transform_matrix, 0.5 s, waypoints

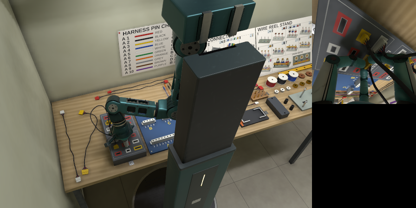R 175 230 831, 24 -10 -97, 97 0 24, 14, tips 0 -6 131, 16 9 138, -19 11 140. Base. Camera -571 385 1924, 61 -26 -75, -37 -93 2
matrix: 0.026 0.971 0.240 0.175 0.995 -0.002 -0.099 0.230 -0.096 0.241 -0.966 0.831; gripper: 0.014; thumb: 0.000 -0.006 0.131; index: 0.016 0.009 0.138; middle: -0.019 0.011 0.140
base: 0.000 0.000 0.000

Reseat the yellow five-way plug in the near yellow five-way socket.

matrix: 0.026 0.970 0.241 0.174 0.999 -0.019 -0.031 0.230 -0.026 0.242 -0.970 0.831; gripper: 0.000; thumb: 0.000 -0.006 0.132; index: 0.000 0.000 0.128; middle: 0.001 0.000 0.127
